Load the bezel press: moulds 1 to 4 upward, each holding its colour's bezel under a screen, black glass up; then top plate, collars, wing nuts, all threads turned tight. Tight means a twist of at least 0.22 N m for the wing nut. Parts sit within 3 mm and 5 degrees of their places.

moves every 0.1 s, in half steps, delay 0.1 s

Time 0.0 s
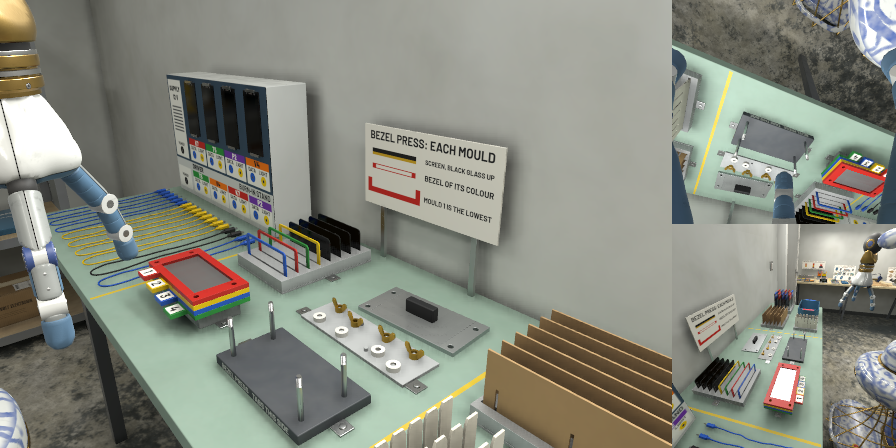C520 R442546341500600500444500583142t500418647i571541647m429541647e360474337

hold
R500494500
R500480500e500482500
R500464500e500464500
R500454500e500456500
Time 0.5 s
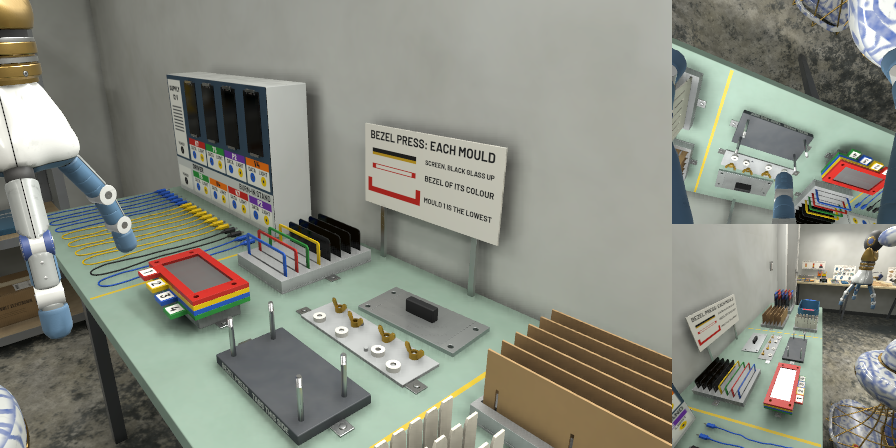C520 R442542341500600500444500583142t500418647i571541647m429541647e360473337

R500450500e500458500
R500452500e500458500
R500458500e500458500
R500464500e500458500
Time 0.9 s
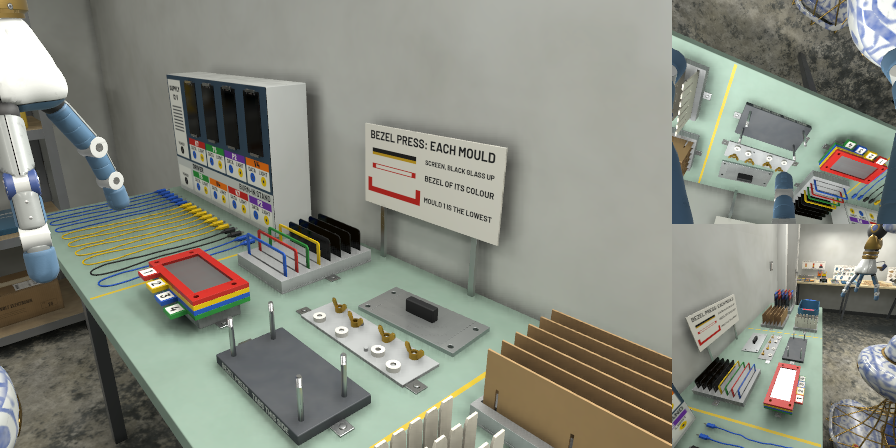C520 R442532341500600500444500583142t500418647i571541647m429541647e360463337

R500476500e502460501
hold
R500498500
hold
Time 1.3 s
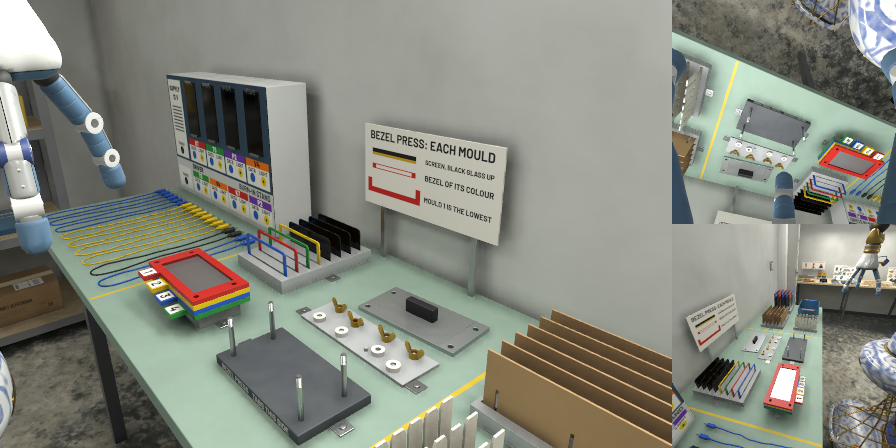C520 R442528341500600500444500583142t500418647i571541647m429541647e361456337

hold
hold
B501501500
B507505500
B515511500
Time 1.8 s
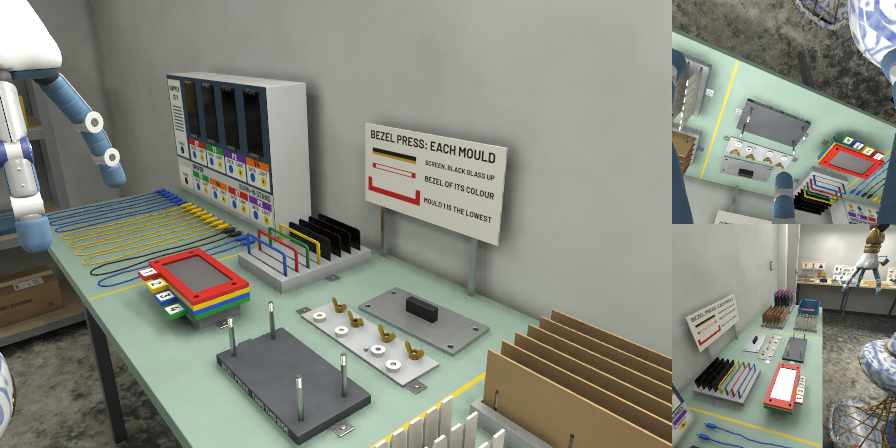C520 R442528341500600500444500583142t500418647i571541647m429541647e360456337

B524518500
B531524500
B537529501
B541532501
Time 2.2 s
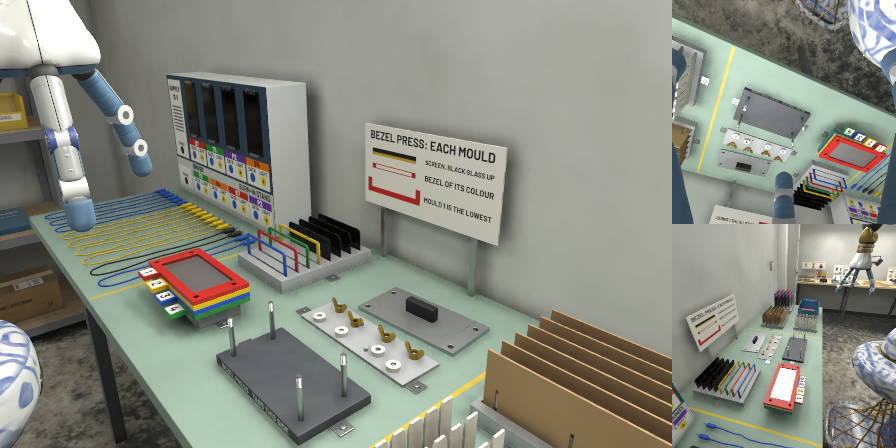C520 R445528352500600500444500583142t500418647i571541647m429541647e364456348

B544533500
B545533500
B543533500
B539530500
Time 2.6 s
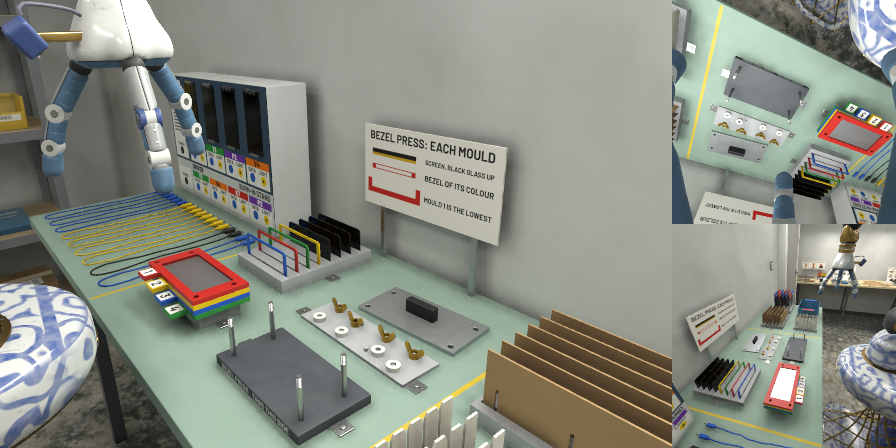C520 R453528375500600500444500583142t500418647i571541647m429541647e372456371

B534526500
B528521501
B520515501
B511509500
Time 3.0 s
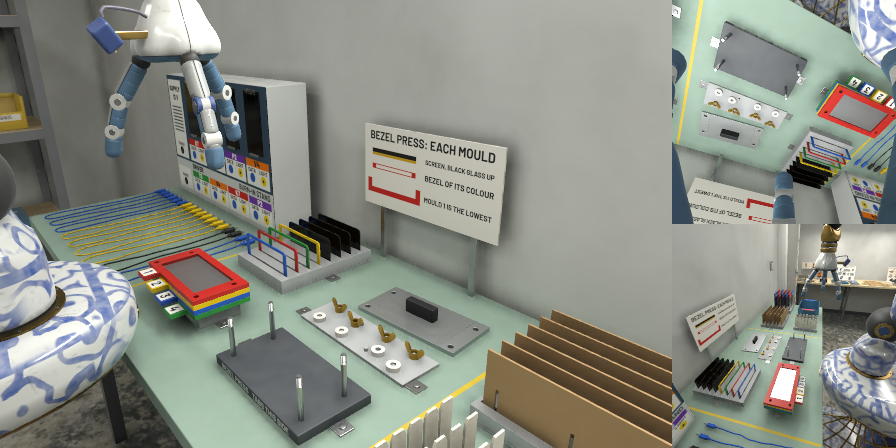C520 R459528393500600500444500583142t500418647i571541647m429541647e378456389

hold
hold
hold
hold
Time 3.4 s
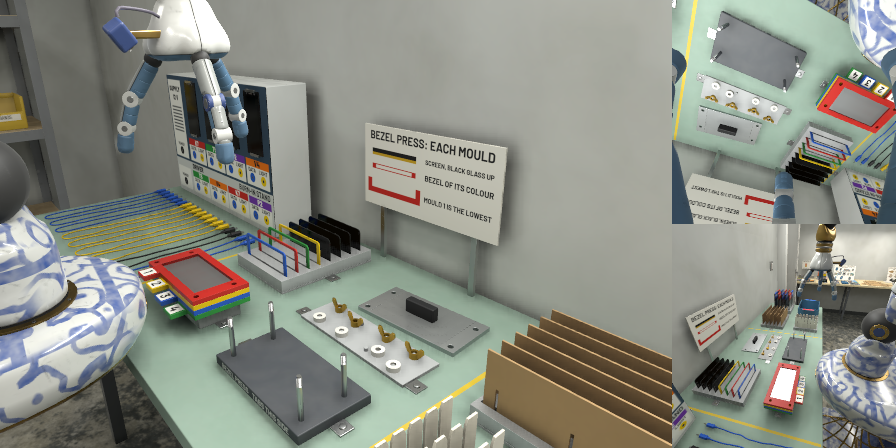C520 R460528396500600500444500583142t500418647i571541647m429541647e379456392

hold
hold
hold
Rt500496498i504502498m496502498
Rt500487492i512507493m488507493
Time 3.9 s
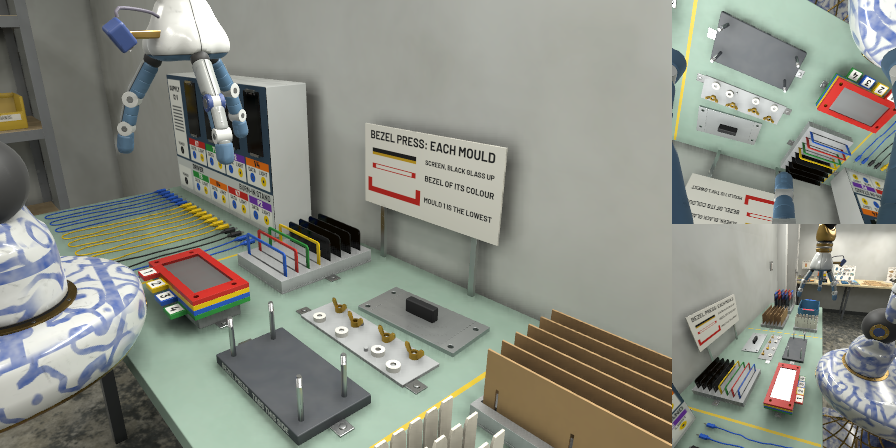C520 R460528396500600500444500583142t500418647i571541647m429541647e379456392

Rt500479486i519511487m481511487
Rt500477483i520512484m480512484
Rt500485488i514508488m486508488
Rt500494494
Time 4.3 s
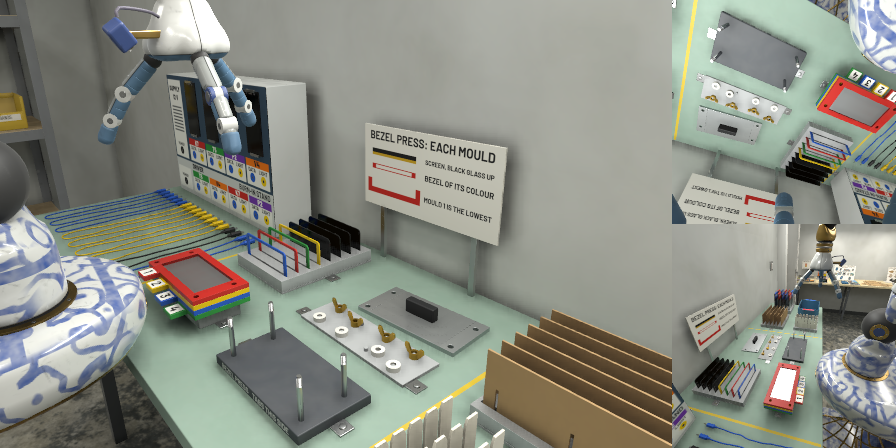C520 R460528396500600500444500583142t500394631i590552633m410552633e379456392

hold
hold
R494518515t500502501i498499501m502499501
R489538530500498500500t500508506i492495505m508495505
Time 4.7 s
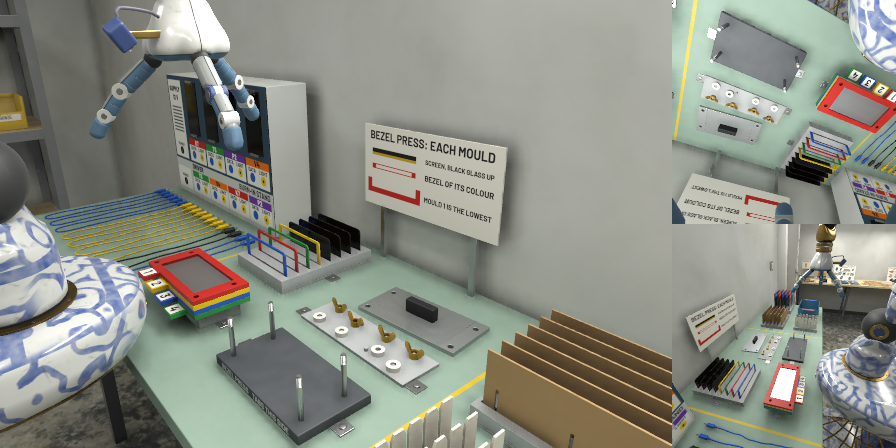C520 R460528397500600500444500583142t500391627i595555629m405555629e379456392

R483556545t500512510i489493508m511493508
R479568557500498500500t500512510i489494508m511494508
R478576563500498500500t500511508i489494508m511494508
R477578565500496500500t500511508i490494508m510494508
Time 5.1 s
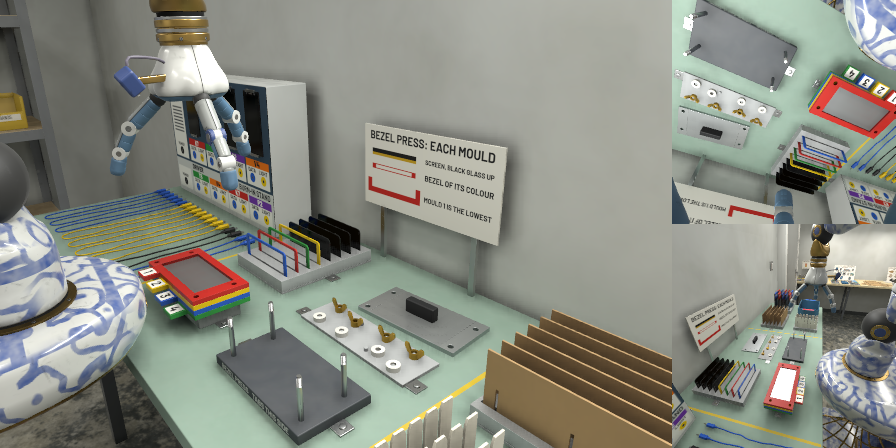C520 R456541407500600499443501582142t500404638i583548638m417548638e379456392

R476578566t500510507i491495507m509495507
R476580566503496499500t500509505i491495505m509495505
R475580564t500509503i490494503m510494503
R475580564502498501500t500508501i496498501m504498501
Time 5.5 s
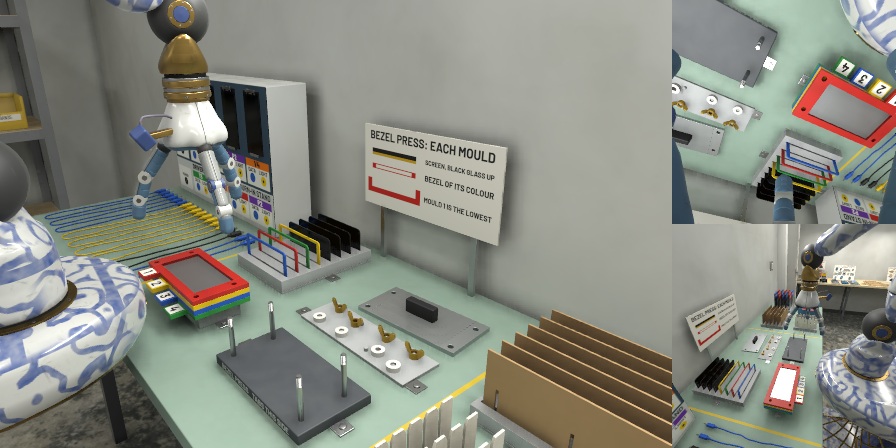C520 R451559422500600499440501580142t500417646i571541646m429541646e385455394

R476578566502496501500t500506500i496498500m504498500
R478580567t500501501i489494503m511494503
R476580566503498499500t500498500i498499500m502499500
R477578565503498499500t500506502i492495502m508495502
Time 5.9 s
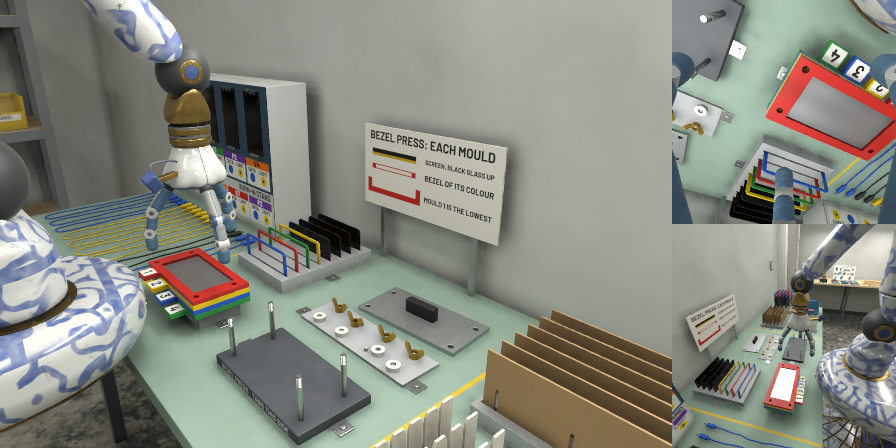C520 R446577436500600499439500579131t500423647i562536648m438536648e398456401

R481568558503496499500t500518503i481489502m519489502
R485556549t500501500i501500500m499500500
R488544539t500494498i510506498m490506498
R489534528i514508497m486508497
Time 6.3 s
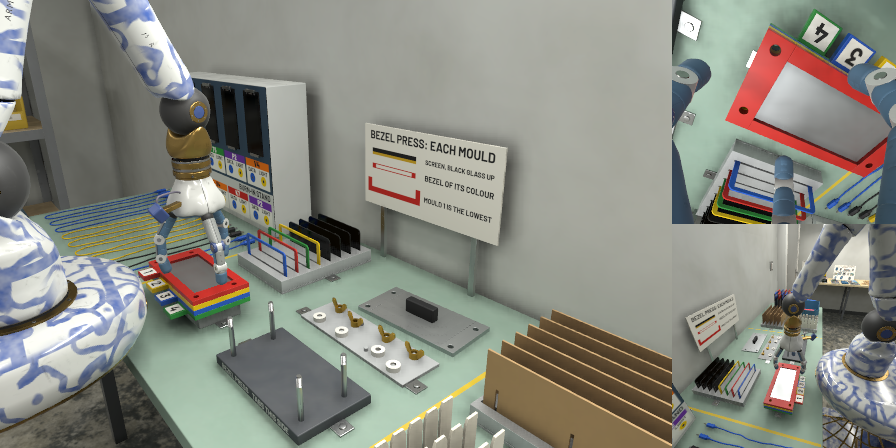C520 R442591448500600500437500578115t500430649i555532649m445532649e412459413

R494518515500498500500
R497506505
hold
hold
R504518505
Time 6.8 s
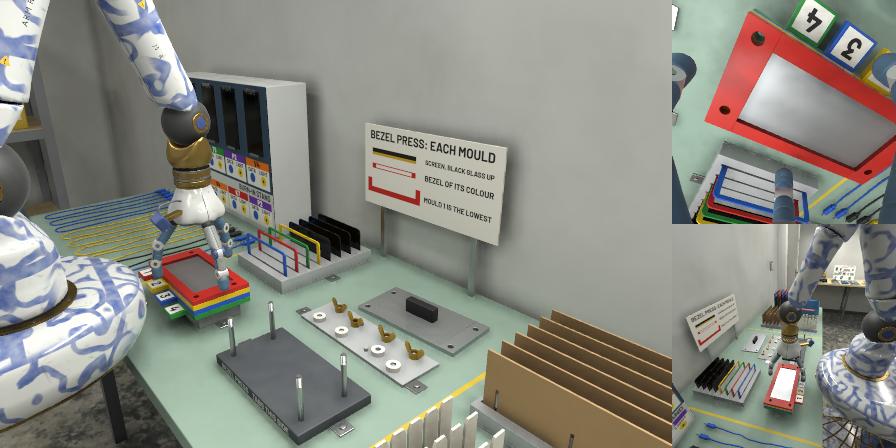C520 R441594451500600500437500577135t500424647i565538647m434538647e416462418

R505536507
R504534505
R502518501
R500506500
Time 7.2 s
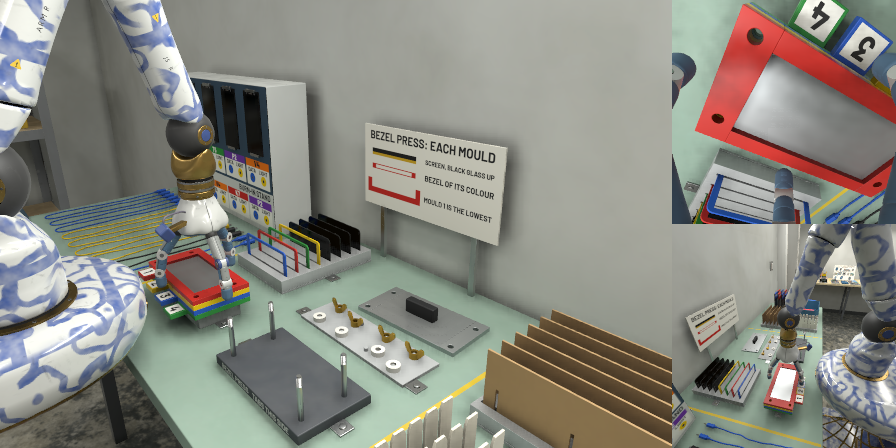C520 R442600452500600500436500577135t500424647i566538647m434538647e420464422

hold
R500500500
hold
Rt500503500i498499500m502499500
Rt500509500i493496500m507496500
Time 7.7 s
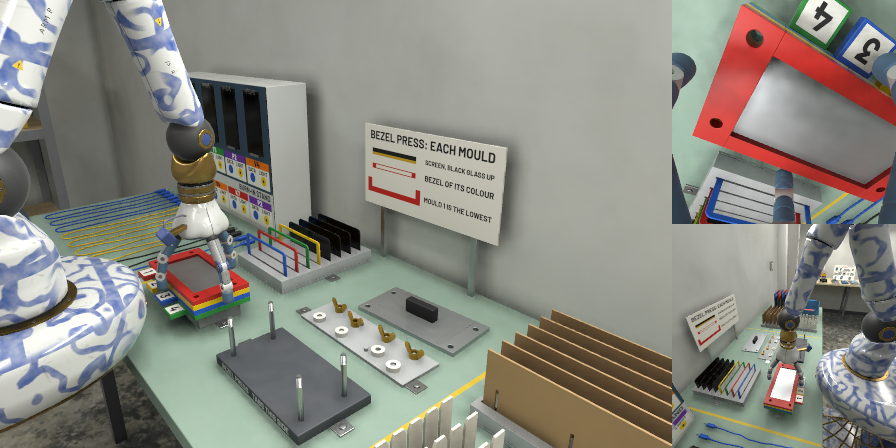C520 R442601452500600500436500577135t500424647i566538647m434538647e421465423

Rt500511500i490494500m510494500
Rt500509500i490494500m510494500
Rt500506500i501500500m499500500
Rt500497500i497499500m503500500
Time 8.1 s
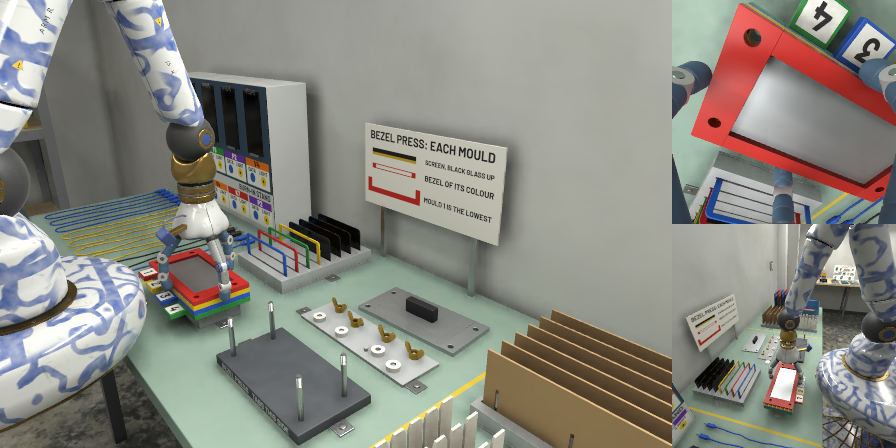C520 R442601452500600500436500577115t500436647i558532647m442532647e421465423

Rt500500501i487494501m513494501
Rt500509502i477488501m523488501
Rt500515501i473486500m527486500
hold
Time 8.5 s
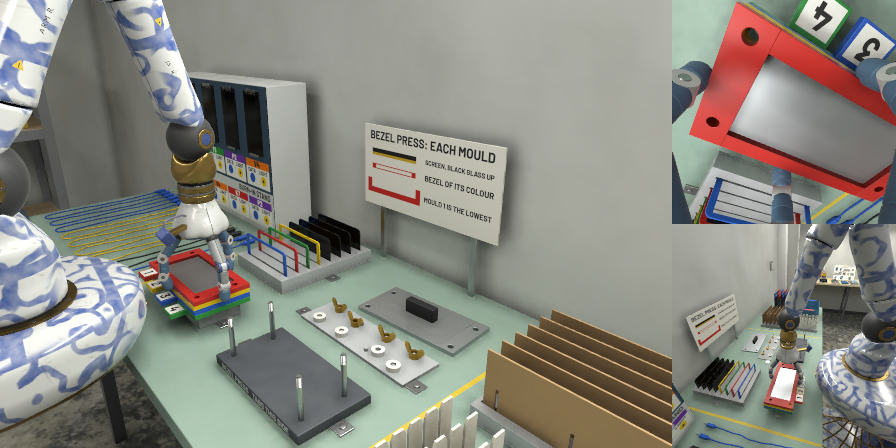C520 R442601452500600500436500577112t500437648i557530647m443530647e421465423

R500496500
R501482498
R504466493
R526464464i473489500m527489500
R550470431
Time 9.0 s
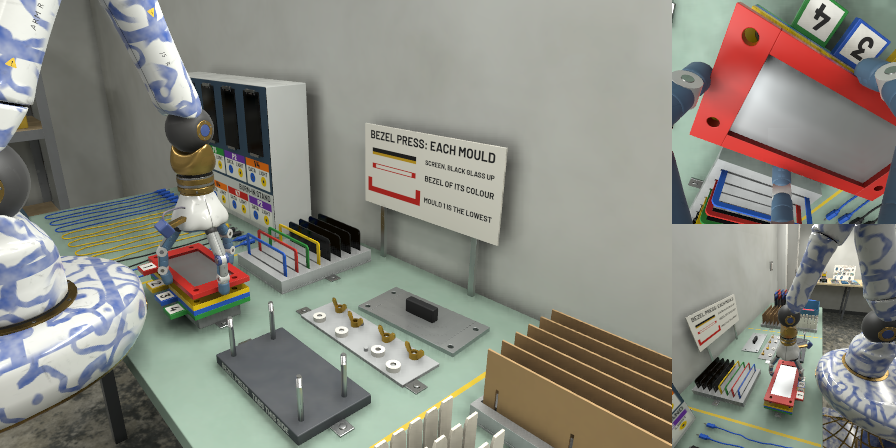C520 R442596451500600500436501577112t500437648i557530647m443530647e419463420

R562478413
R562484409
R562488409
R564488409
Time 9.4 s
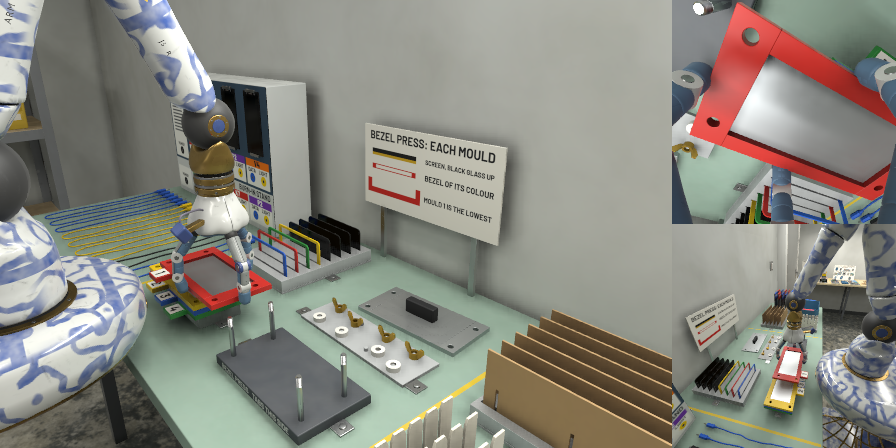C520 R456592432500600500436500577112t500437648i557530647m443530647e419461409

R566488410
R564490409
R564498409
R563504411
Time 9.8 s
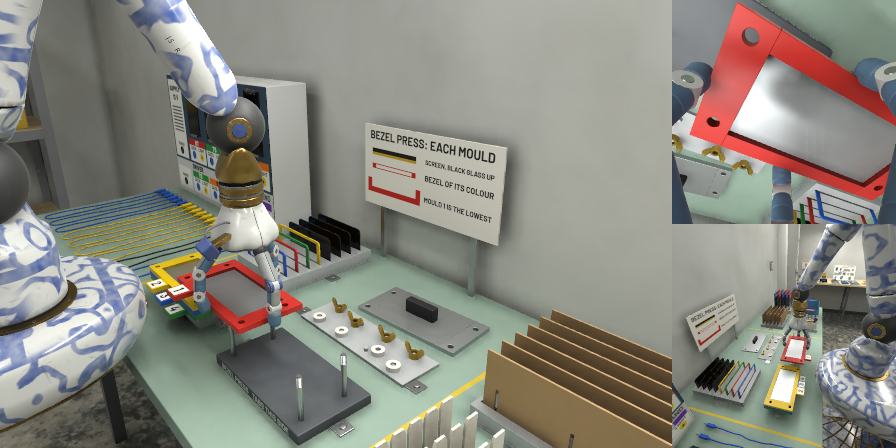C520 R469590412500600500436500577112t500437648i557530647m443530647e423461401

R556506425i473490500m527490500
R541504445
R525502466501502498500
R515502481
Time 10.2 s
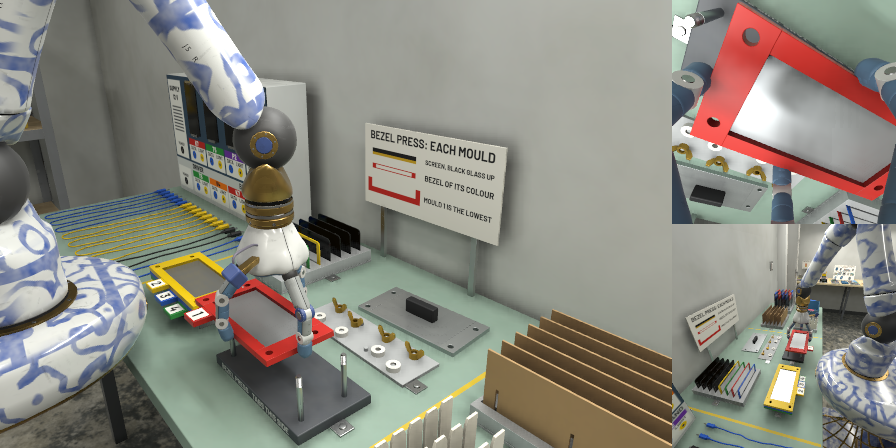C520 R480592397500600500436500577112t500437648i557530647m443530647e430464394

R506500492500500500500
hold
hold
R523500492502500501500
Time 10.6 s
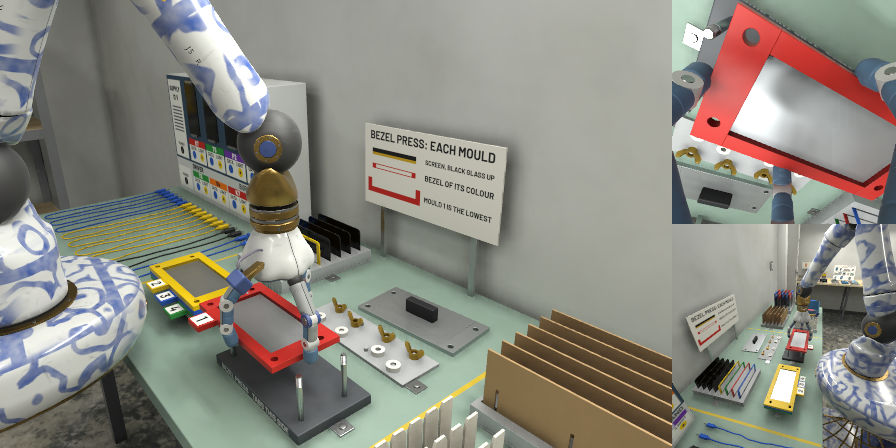C520 R481592396500600500437500577112t500437648i557530647m443531647e431465393

R544502485i472490499m528490499
R541506488
R521508495
R507508499
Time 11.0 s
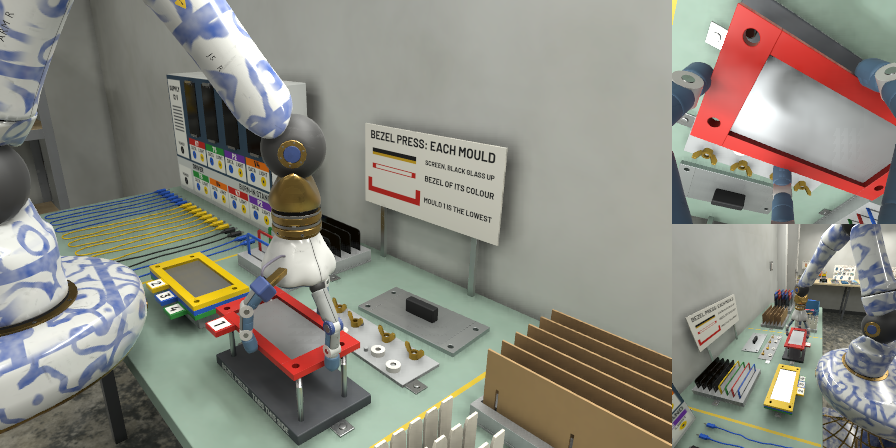C520 R488593394499600500437499577112t500437648i557531647m443531647e436468392

R503508499
R500512500
R500514500
R500508500502500501500
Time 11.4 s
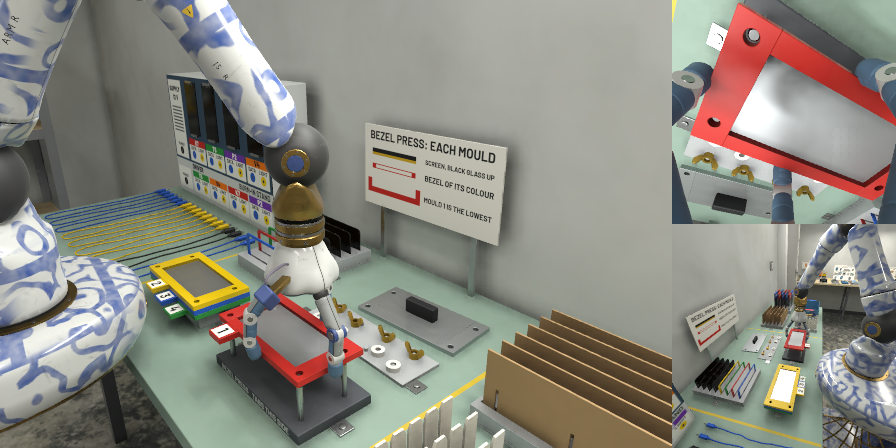C520 R489596393500600500437500577112t500437648i557531647m443531647e438469391

Ri472491499m528491499
hold
hold
R498506499
R498514499
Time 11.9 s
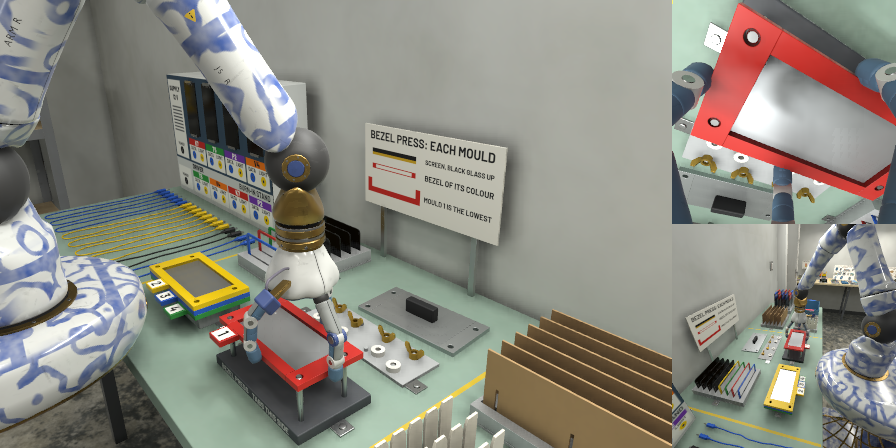C520 R489597393500600501437499577112t500437648i557531647m443531647e439470391

hold
R499502502
hold
Rt500511501i471492499
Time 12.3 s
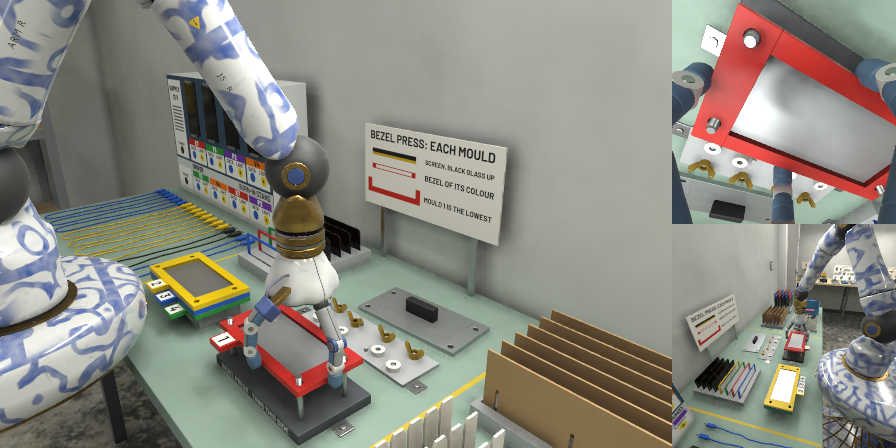C520 R489599393500600501437499577112t500437648i557531647m443531647e440471391

R500500500
R500516500
R500536500
R500544500
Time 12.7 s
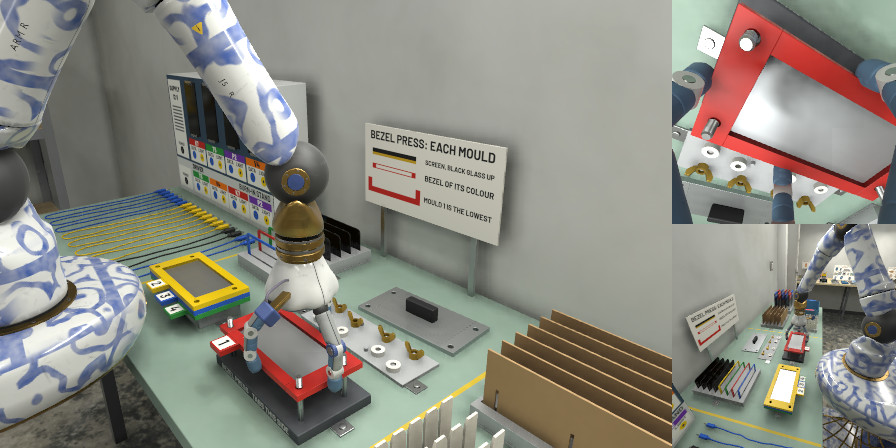C520 R489602393500600501437499577112t500438648i557531647m443531647e441472391

R500542500
R500528500
R500514500
hold
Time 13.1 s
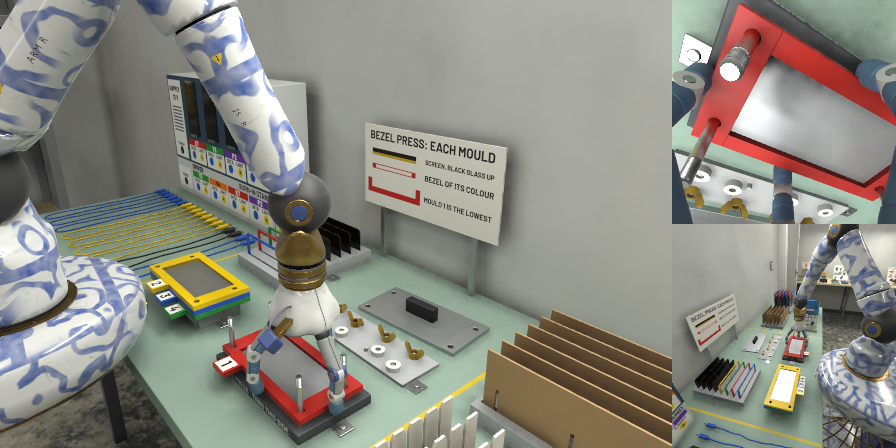C520 R489610393499600501437499577112t500438648i557531647m443531647e447477391

hold
R500502500t500508501i480492501m521492501
Rt500503500i493498501m507498501
Rt500499500i501500500m499500500
Rt500499500i501501500m499501500
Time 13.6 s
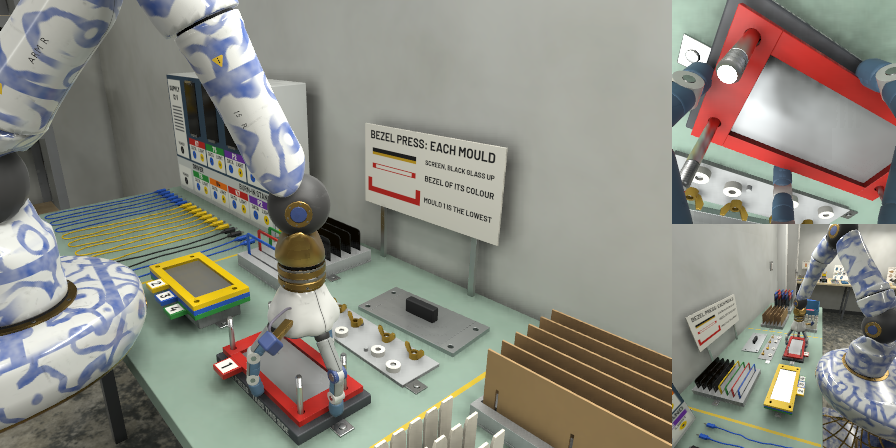C520 R489610393500600501437499577113t500437648i558531647m443531647e448477391

R498500499t500498500i501501500m499501500
Rt500497500i501501500m499501500
Rt500495500i502502500m497502500
hold
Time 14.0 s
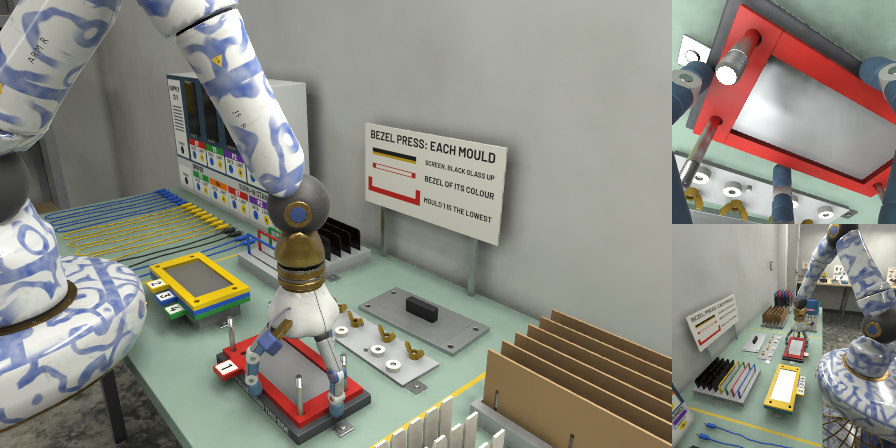C520 R489610393500600501437499577117t500436648i559532647m440532647e448477391

Rt500496500i501501500
Rm501500500
R502498501
R500484500
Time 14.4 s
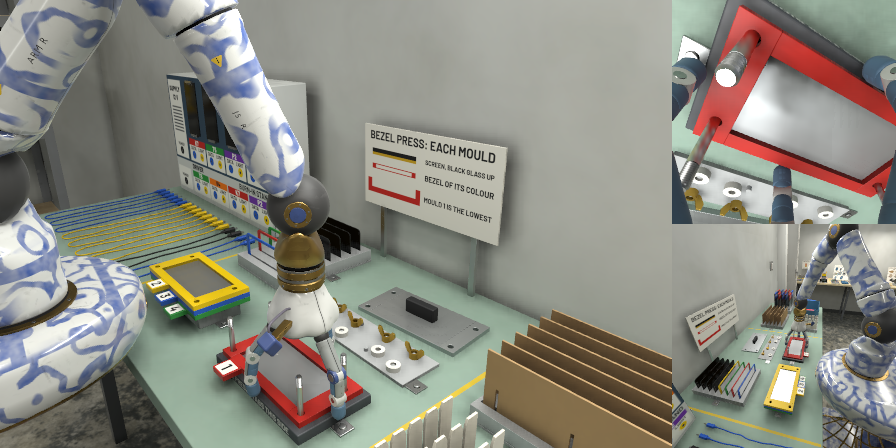C520 R488610393500600501437499577123t500431648i561534647m438534647e448477391

R499468502t500501500
R500444509t500500499m500501500
R500428516t500499499i500501500
R498442512
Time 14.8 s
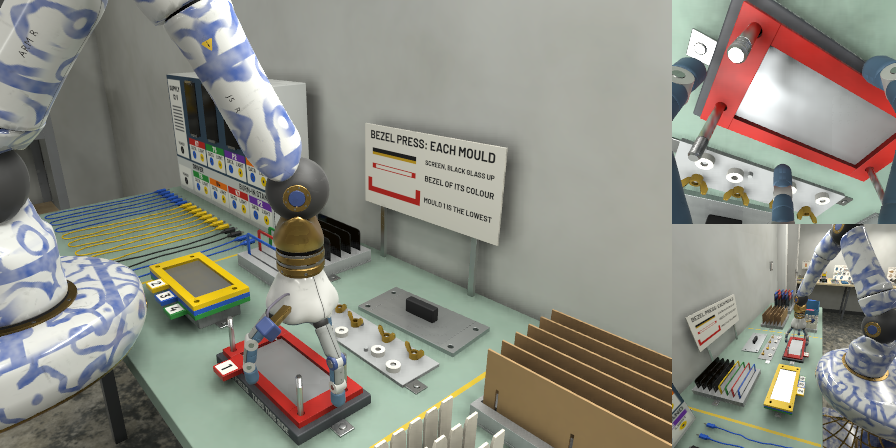C520 R489603394500600501437499577123t500431648i561534647m439534647e443473391

R499468506m499501500
R502488501i501501500
hold
hold
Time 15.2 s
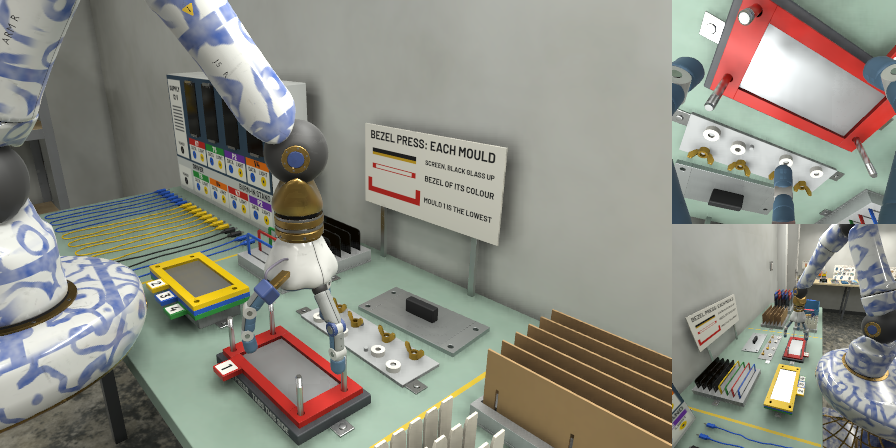C520 R488595396500600501437499577124t500430647i561535647m439535647e437469392

hold
R497488519500508500500t500505500i496498500m504498500
R490476540498518499500t500511500i491495500m509496500
R483480561497528501500t500511500i491495500m510495500
